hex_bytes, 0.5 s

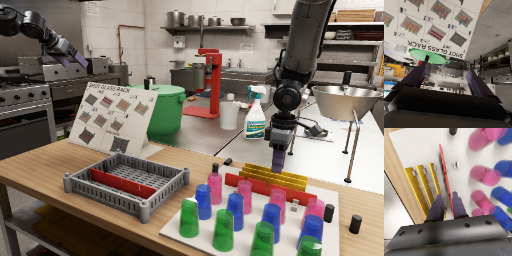R 263 340 706, 1 100 1, -46 1 -89, 24. L -474 91 1095, 30 64 71, -92 0 38, 94. Base. Camera 1307, 1 31 95, 100 -3 0

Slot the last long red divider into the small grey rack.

70C809AC07E97F481EBE7800800800800800800000800800800
